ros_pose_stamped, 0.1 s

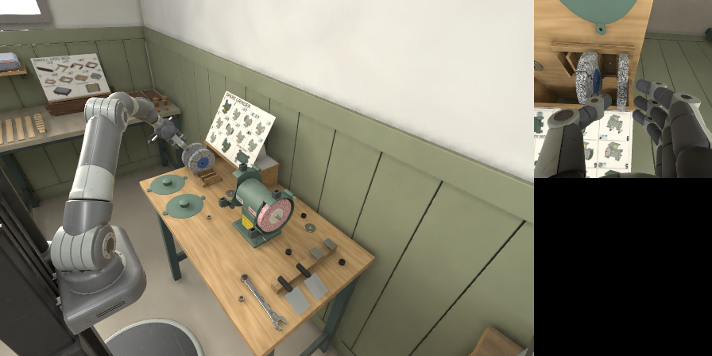R 570 595 172, 57 1 -82, -2 100 0, 38, tips 0 -32 176, 30 29 178, 0 30 178, -30 29 178. Base. Camera 125 -645 882, 52 62 -58, 79 -61 5
pose: {position: {x: 0.5704, y: 0.5948, z: 0.1717}, orientation: {x: -0.009, y: 0.954, z: 0.004, w: 0.299}}
gripper: {position: 0.0380}
thumb: {thumb_x: 0.0000, thumb_y: -0.0317, thumb_z: 0.1758}
index: {index_x: 0.0303, index_y: 0.0295, index_z: 0.1782}
middle: {middle_x: 0.0000, middle_y: 0.0295, middle_z: 0.1780}
ring: {ring_x: -0.0303, ring_y: 0.0294, ring_z: 0.1783}
base: {forward: 0.0000, left: 0.0000, turn_left: 0.000}

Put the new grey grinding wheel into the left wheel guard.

pose: {position: {x: 0.5799, y: 0.5945, z: 0.1583}, orientation: {x: -0.008, y: 0.954, z: 0.003, w: 0.299}}
gripper: {position: 0.0287}
thumb: {thumb_x: 0.0000, thumb_y: -0.0263, thumb_z: 0.1748}
index: {index_x: 0.0303, index_y: 0.0255, index_z: 0.1777}
middle: {middle_x: 0.0000, middle_y: 0.0260, middle_z: 0.1775}
ring: {ring_x: -0.0303, ring_y: 0.0255, ring_z: 0.1778}
